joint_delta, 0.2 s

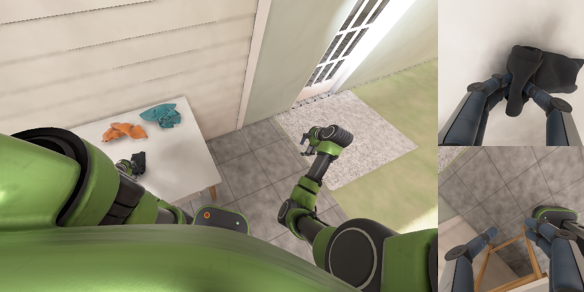R joints 19 12 107 17 -82 156, 561 -349 946, 0 0 -100, -99 -15 0, 45, tips 0 -32 145, 12 31 147, -12 31 147. L joints 74 -13 112 37 -69 126, 251 543 828, 12 5 -99, 90 41 13, 11, tips 0 25 145, 12 -4 146, -12 -2 147. Torso joints 658. Base. Camera 96 14 1645, 47 11 -88, 22 -97 0

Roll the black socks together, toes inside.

R500500500500500500501t500500500i500500500m500500500 L462530507422453576489t500488497i500508496m500509496 B500500500
